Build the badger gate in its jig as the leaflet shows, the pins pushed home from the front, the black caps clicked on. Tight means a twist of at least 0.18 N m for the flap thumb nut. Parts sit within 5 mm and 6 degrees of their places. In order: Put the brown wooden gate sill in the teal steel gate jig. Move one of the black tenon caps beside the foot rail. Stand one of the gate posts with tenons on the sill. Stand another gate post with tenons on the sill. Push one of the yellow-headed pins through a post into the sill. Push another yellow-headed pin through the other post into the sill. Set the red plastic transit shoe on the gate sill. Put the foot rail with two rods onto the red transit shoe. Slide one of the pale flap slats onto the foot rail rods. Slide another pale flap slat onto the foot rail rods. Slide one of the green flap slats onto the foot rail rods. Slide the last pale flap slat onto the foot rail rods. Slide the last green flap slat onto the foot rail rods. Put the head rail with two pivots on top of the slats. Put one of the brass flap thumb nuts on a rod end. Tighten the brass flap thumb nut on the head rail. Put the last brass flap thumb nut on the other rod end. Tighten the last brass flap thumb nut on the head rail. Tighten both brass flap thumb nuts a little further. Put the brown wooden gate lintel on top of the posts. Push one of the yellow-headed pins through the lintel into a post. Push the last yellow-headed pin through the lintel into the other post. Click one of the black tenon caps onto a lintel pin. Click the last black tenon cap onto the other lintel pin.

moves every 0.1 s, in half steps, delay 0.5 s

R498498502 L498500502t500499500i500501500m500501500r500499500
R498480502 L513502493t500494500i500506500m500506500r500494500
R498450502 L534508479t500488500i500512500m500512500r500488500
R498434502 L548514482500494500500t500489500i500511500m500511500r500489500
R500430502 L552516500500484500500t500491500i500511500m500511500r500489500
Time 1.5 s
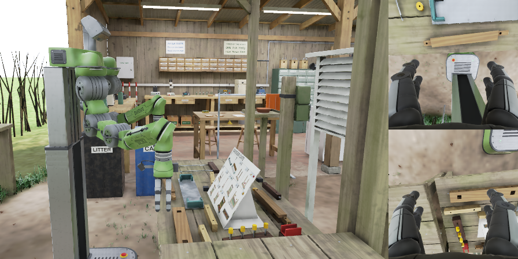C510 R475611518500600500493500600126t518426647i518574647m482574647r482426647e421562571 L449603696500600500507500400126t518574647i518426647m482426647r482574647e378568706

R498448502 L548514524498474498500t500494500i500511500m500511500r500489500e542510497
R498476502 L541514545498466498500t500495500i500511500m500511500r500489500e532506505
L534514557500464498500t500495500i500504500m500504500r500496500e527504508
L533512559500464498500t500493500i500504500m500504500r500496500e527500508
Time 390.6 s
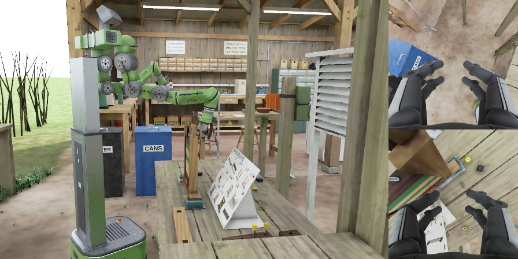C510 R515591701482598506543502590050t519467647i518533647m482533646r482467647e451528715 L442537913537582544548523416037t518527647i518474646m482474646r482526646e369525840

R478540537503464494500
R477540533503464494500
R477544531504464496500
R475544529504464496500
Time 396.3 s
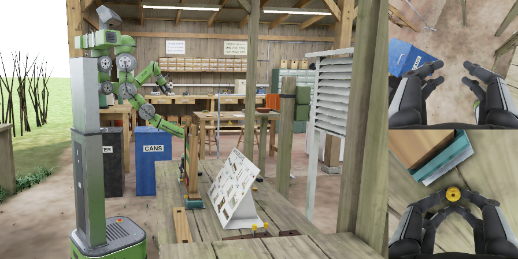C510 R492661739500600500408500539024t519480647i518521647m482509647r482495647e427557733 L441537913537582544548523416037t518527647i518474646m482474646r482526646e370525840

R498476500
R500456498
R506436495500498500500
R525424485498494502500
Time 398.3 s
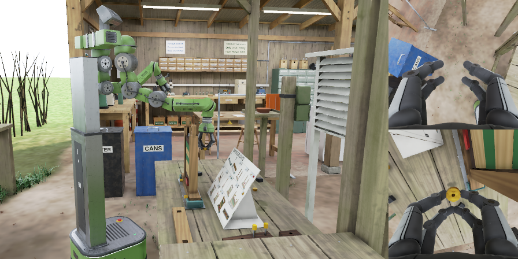C510 R519605705496600498401496511020t519483646i518519646m482506646r482496646e446535721 L442537913537582544548523416037t518527647i518474646m482474646r482526646e369525840

R451444419502488498500
R441456418500488498500
R439466418500488498500
R444478429502490500500
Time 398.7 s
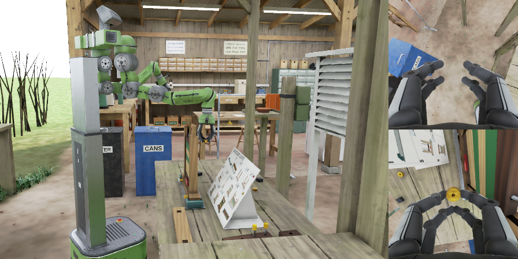C510 R517590687497600499400497501020t519483646i518519646m482506646r482496646e446527713 L442537913537582544548523416037t518527647i518474646m482474646r482526646e369525840

R456486444502492500500
R475494468
hold
hold
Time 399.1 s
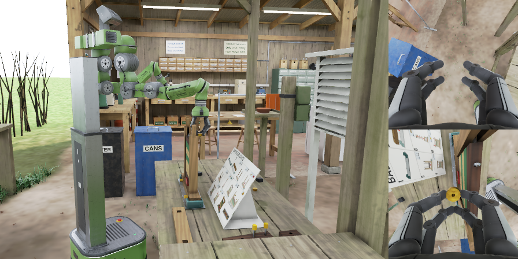C510 R507578669499600500400499491020t519483646i518519646m482506646r482496646e441522706 L441537913537582544548523416037t518527647i518474646m482474646r482526646e370525840

hold
hold
hold
R496504502
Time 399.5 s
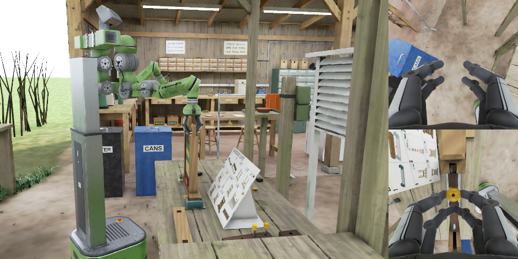C510 R498575657500600501401500485020t519483646i518519646m482506646r482496646e436520701 L441537913537582544548523416037t518527647i518474646m482474646r482526646e370525840

R496510504
R496514504498500500500
R496514502
R496512502
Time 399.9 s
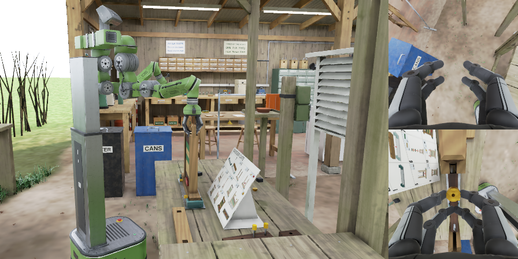C510 R498575657499600501401499485020t519483646i518519646m482506646r482496646e436520701 L442537913537582544548523416037t518527647i518474646m482474646r482526646e370525840

R496508500
R496504500
hold
hold
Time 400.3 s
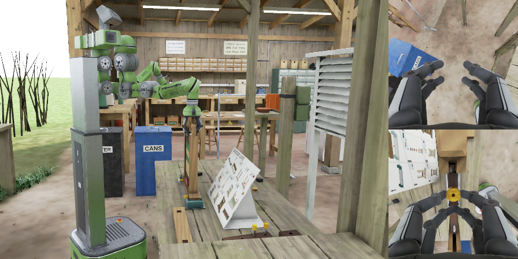C510 R498577657499600500401499485020t519483646i518519646m482506646r482496646e436522702 L441537913537582544548523416037t518527647i518474646m482474646r482526646e370525840

hold
hold
hold
hold
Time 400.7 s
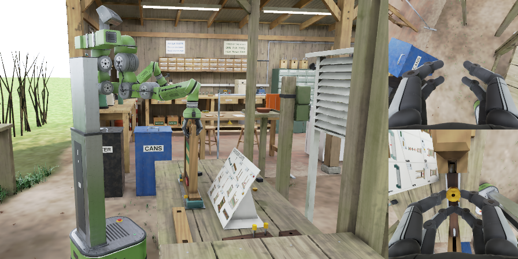C510 R498579657499600500401499485020t519483646i518519646m482506646r482496646e436523702 L442537913537582544548523416037t518527647i518474646m482474646r482526646e370525840

hold
R494500501500492498500
R494506501500482498500
R492508501500472498500
R492504499500466500500
R492502499500466500500
R492502497500464500500
R492502497500464500500
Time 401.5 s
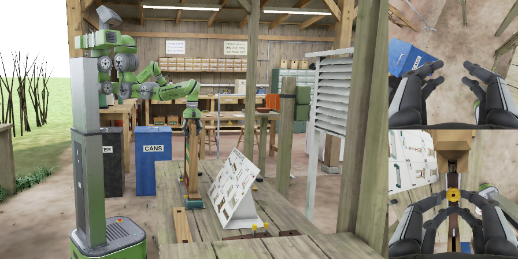C510 R498580657500600500401499483020t519483646i518519646m482506646r482496646e435523703 L442537913537582544548523416037t518527647i518474646m482474646r482526646e370525840

R492500497500464500500
R492500497500464500500
R492498497500466498500
R494498497500470498500e498506500
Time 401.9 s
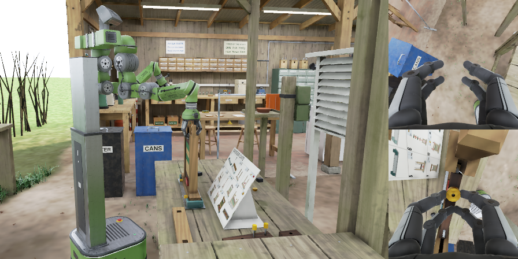C510 R497581657500600500408500460020t519483646i518519646m482506646r482496646e435523703 L441537913537582544548523416037t518527647i518474646m482474646r482526646e370525840

R496498498500478500500
R496496500500488500500
hold
hold
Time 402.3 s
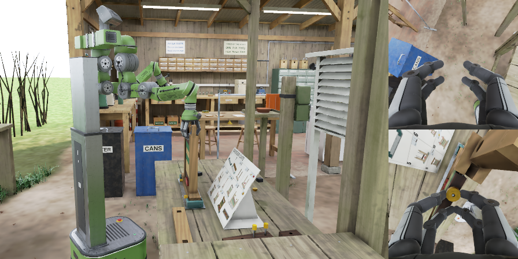C510 R496582656500600500423500437020t519483646i518519646m482506646r482496646e434522703 L442537913537582544548523416037t518527647i518474646m482474646r482526646e370525840

hold
R500498504500538500500
R507498507500578500500
R509498507500594500500
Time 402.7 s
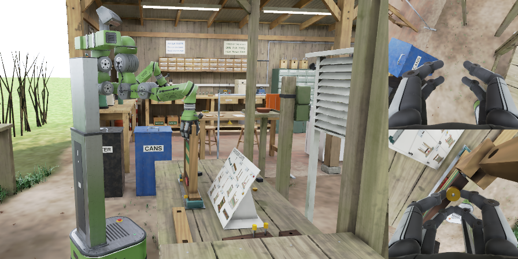C510 R495582656500600500434500425020t519482646i518519646m482506646r482496646e433523703 L442537913537582544548523416037t518527647i518474646m482474646r482526646e370526840

R511498505500596500500
R510498503500596500500
R512498501500596500500
R512498499498594500500
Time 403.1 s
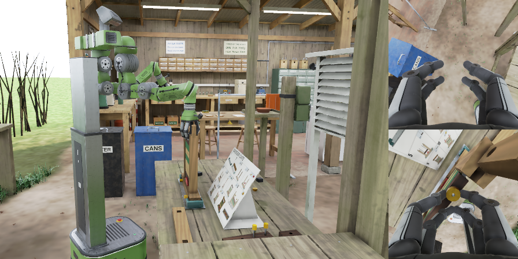C510 R495582656500600500426500433020t519483646i518519646m482506646r482496646e434524703 L442537913537582544548523416037t518527647i518474646m482474646r482526646e370526840

R510498497500588498500
R504498498500556498500
R498498500500520500500
hold
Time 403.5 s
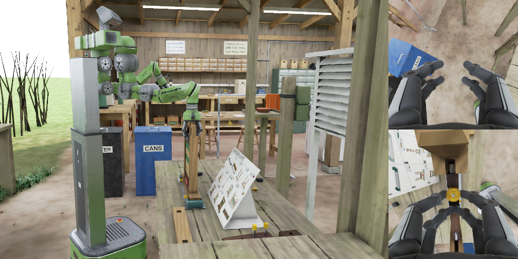C510 R498582657500600500400500498020t518483646i518519646m482506646r482496646e436527702 L442537913537582544548523416037t518527647i518474646m482474646r482526646e370526840

hold
Rt500508498i500488496m500489495r500512495
Rt500501500i500499500m500499500r500501500
Rt500499500i500501500m500501500r500499500
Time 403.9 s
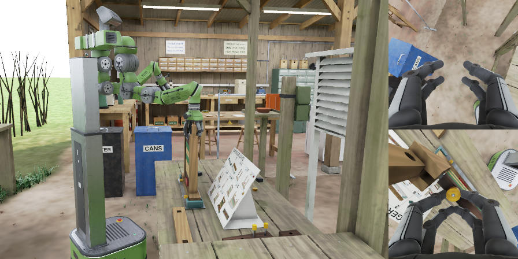C510 R501582657500600500416500554020t518483646i518519646m482506646r482496646e438529701 L442537913537582544548523416037t518527647i518474646m482474646r482526646e370526840

Rt500499500i500502500m500501500r500499500
Rt500499499i500502499m500501499r500498499
Rt500498499i500503499m500502499r500498499
Rt500491500i500508501m500512500r500488500
Ri500506500m500515500r500483500
Rt500496500i500502500r500485500
Rt500501500i500498500m500507500r500491500
R494496501500478500500t500503500
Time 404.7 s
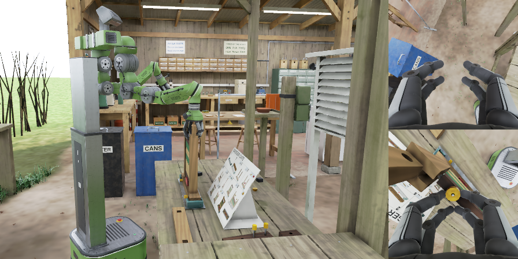C510 R501582657500600500417500555026t518479646i518521646m482509646r482494646e438529701 L442537913537582544548523416037t518527647i518474646m482474646r482526646e370526840

R488496503500440500500t500503500
R484496504500414500500
R482496504500404500500
R482498500500402500500
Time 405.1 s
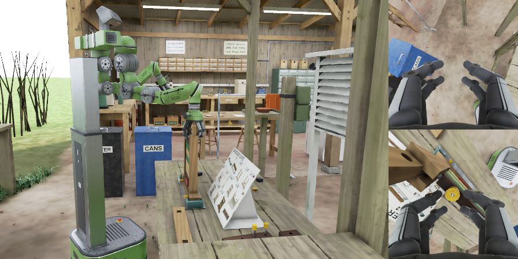C510 R501582657500600500417500555039t518472646i518527646m482523646r482478646e438529701 L441537913537582544548523416037t518527647i518474646m482474646r482526646e370526840

R482498498500404500500
R483498494500404500500
R485498492500404500500
R489498493500426500500
